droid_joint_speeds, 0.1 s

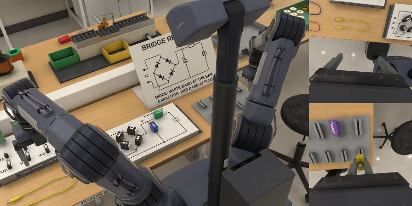R joints 41 22 0 95 -20 52 -30, 367 -509 76, 0 0 -100, 0 -100 0, 19. L joints 0 -13 -15 101 -23 86 -15, 287 391 290, 0 0 -100, 0 -100 0, 110. Torso joints 531. Base. Camera -459 377 1015, 68 -33 -65, -49 -87 -8

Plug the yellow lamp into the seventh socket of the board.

[0.00, 0.00, 0.00, 0.00, 0.00, 0.00, 0.00, 1.00, 0.00, 0.00, 0.00, 0.00, 0.00, 0.00, 0.00, 0.00, 0.000, 0.000, 0.000, 0.00]
